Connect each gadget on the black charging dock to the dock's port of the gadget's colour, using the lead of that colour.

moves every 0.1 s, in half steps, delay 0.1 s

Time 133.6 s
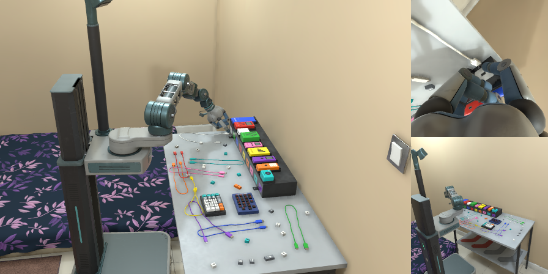C528 R536773794559581506578441520000t500521628i521500658m500481596r478500659e471683738

hold
R493480499
R488464499501500502500
R491466500503504507500
R499484498507506510500
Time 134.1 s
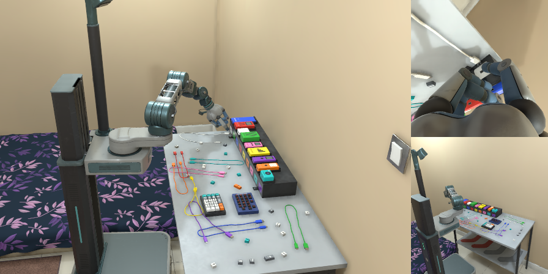C528 R534768794558581506579442520000t500521628i520500658m500481596r480500657e470679736

R504498500508506512500
R505504502507506510500
hold
hold
hold
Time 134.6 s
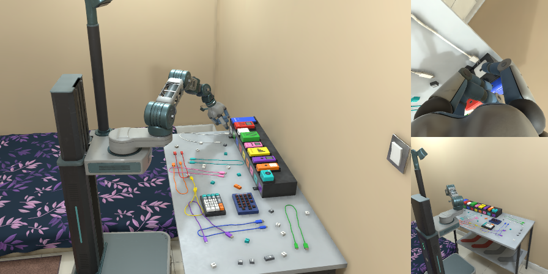C528 R535768794552585508584447513000t500521628i520500658m500481596r480500657e473679735

hold
hold
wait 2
R500520500500502500500
R498540501
R498542501500502500500
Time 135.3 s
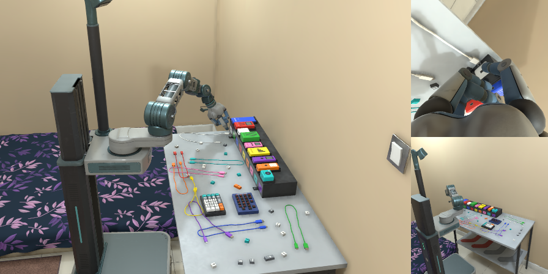C528 R535772794552585507584447513000t500521628i520500658m500481596r480500657e473681736

R500530500502502499500
R500524500
R500520500
hold
R500502500
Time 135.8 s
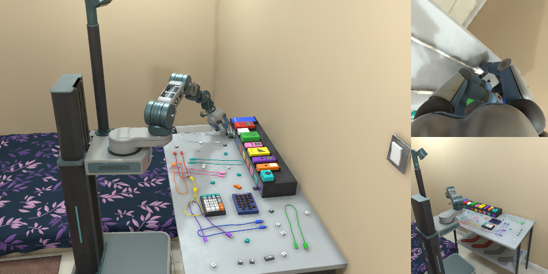C528 R535778794553585507584447512000t500521628i520500658m500481596r480500657e473685738

hold
hold
Ri483500492r516500493
Ri481500490r519500490
Ri482500490r518500490
Ri483500488r517500488
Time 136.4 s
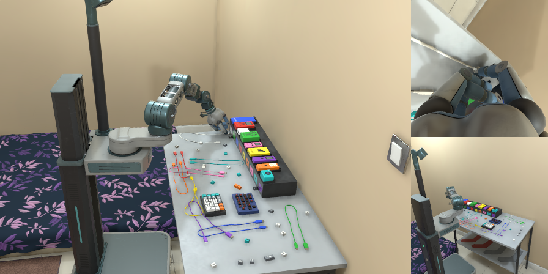C528 R535778794553585508584447512000t500521628i509500653m500481596r491500653e473685737

Rr517500488
Ri483500488
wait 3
R493490499
R488480497501500502500
R491474495500498504500
R500476491498496505500
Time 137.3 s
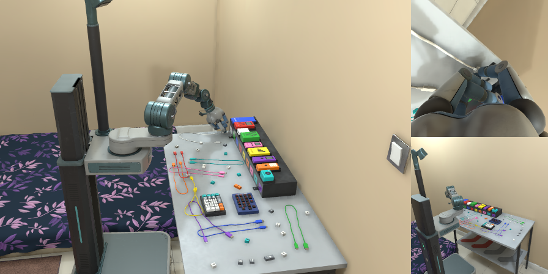C528 R533775794551585508585448512000t500521628i509500653m500481596r491500653e473682736

R506478493499496507500
R506480495499496507500
hold
R502496499
hold
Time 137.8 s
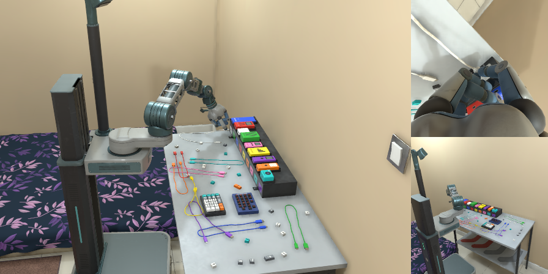C528 R534771793548588509586452515000t500521628i509500653m500481596r491500653e474678733

hold
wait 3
R504500500
R507502501
R507502501
R507500501
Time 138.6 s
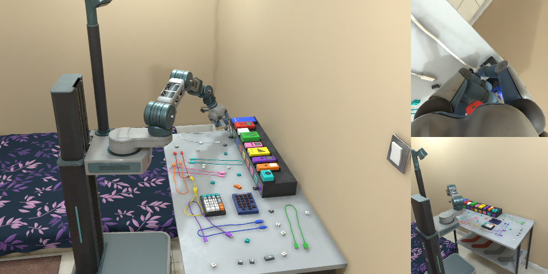C528 R535771793548588509586452515000t500521628i509500653m500481596r491500653e475679734

R507498501
R507500501
hold
R504500500
hold
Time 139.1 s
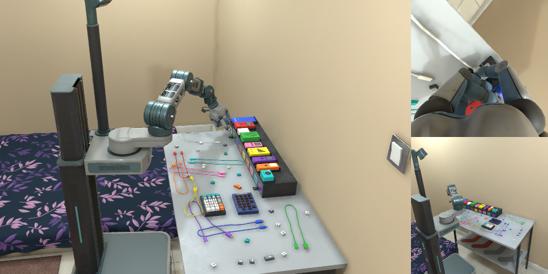C528 R536771793547588508586452515000t500521628i509500653m500481596r491500653e475679734

hold
R504498500499500507500
R507496501499500512500
hold
R504500500
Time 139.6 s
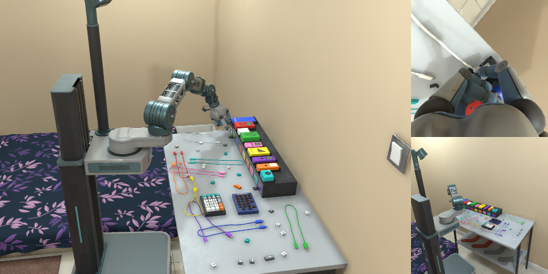C528 R536771793543590508589457515000t500521628i509500653m500481596r491500653e477679734

R502504499503500488500
R499508498505500476500
R497506499503500481500
hold
hold
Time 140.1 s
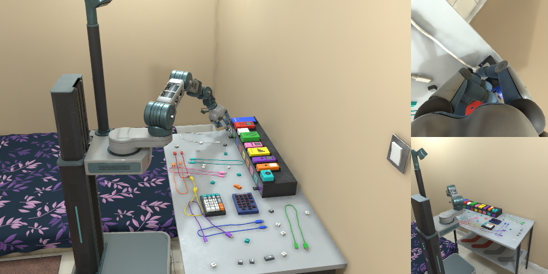C528 R536771793552585509583447514000t500521628i509500653m500481596r491500653e474680734

hold
R500498500499500503500
R500498500500500504500
R501500502500500504500
R501500502
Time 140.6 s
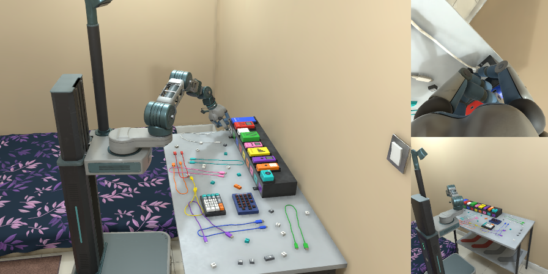C528 R536771793551586509584448514000t500521628i509500653m500481596r491500653e475679734

hold
R503500501500500500500
hold
hold
R493500499
R481498497
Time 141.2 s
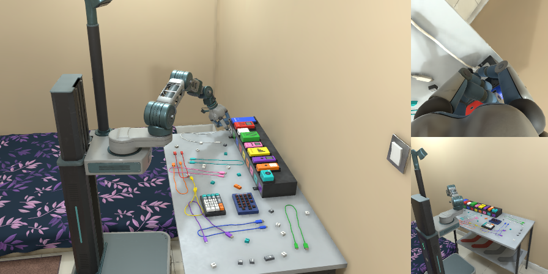C528 R536771793550586509585449514000t500521628i509500653m500481596r491500653e474679734

R472496491500502500500
R468490482
R459482468499506498500e473478470
R449476451499510498500e467468466
R446480434499512498500e466462454
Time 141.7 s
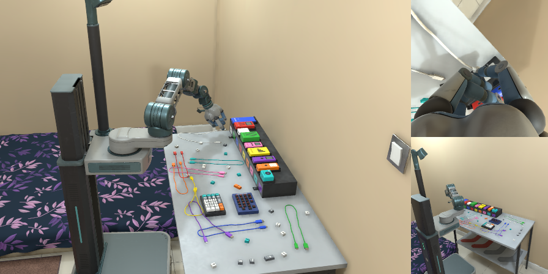C528 R527768788551586507585448512000t500521628i509500653m500481596r491500653e468673729

R452490418499512498500e468464449
R463496407499512498500
R471506408497512499500
R490508434497512499500
R508506464499510498500
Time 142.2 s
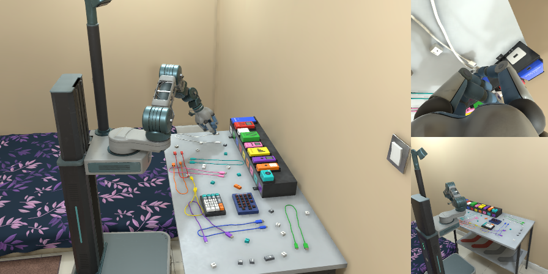C528 R517767766553585502584447503000t500521628i509500653m500481596r491500653e462666717

R521502493
R525498513
R516498515498500501500
hold
R501498502
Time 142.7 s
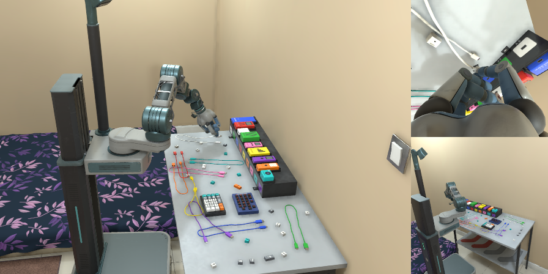C528 R521767766554584499584446500000t500521628i509500653m500481596r491500653e465667718

hold
hold
hold
R499500498
hold
hold
